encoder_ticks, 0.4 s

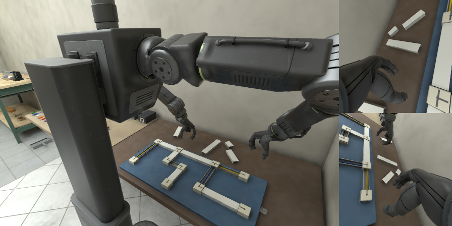R joints 16 92 -58 105 129 -25 -74, 359 -396 140, 0 0 -100, 64 77 0, 50, tips 13 8 104, 20 71 105, 5 71 106, -8 34 56, -18 33 50. L joints 70 13 -119 91 41 -48 69, 417 -31 52, -19 15 -97, -79 57 24, 50, tips 12 -8 104, 19 -70 105, 5 -70 105, -9 -34 55, -18 -33 48. Torso joints 875. Base. Camera -282 -465 580, 72 56 -42, 60 -80 -5
2234,3092,1384,3242,3513,1765,1208,50,13,8,104,20,71,105,5,71,106,-8,34,56,-18,33,50,2845,2194,698,3085,2514,1497,2833,50,12,-8,104,19,-70,105,5,-70,105,-9,-34,55,-18,-33,48,875,0,0,2048

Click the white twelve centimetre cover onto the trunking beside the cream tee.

2234,3093,1384,3245,3509,1768,1213,50,13,8,104,20,71,105,5,72,106,-8,34,56,-18,33,50,2896,2267,695,2949,2939,1636,2104,50,12,-8,104,19,-70,105,5,-71,105,-9,-34,55,-18,-33,49,875,0,0,2048
